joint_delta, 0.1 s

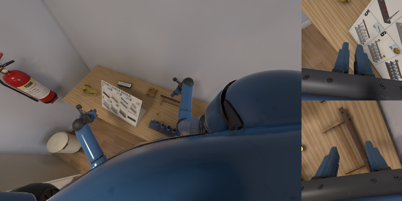R joints 34 10 91 16 -91 119, 494 -421 958, 30 13 -95, 47 -88 3, 56. L joints 13 -5 109 14 -61 160, 550 276 1013, 70 -6 -71, -8 -100 0, 16. Torso joints 830. Base. Camera 92 -25 1739, 46 -18 -87, -37 -93 0

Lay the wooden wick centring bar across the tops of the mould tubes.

R479534441448482464500 B500500500
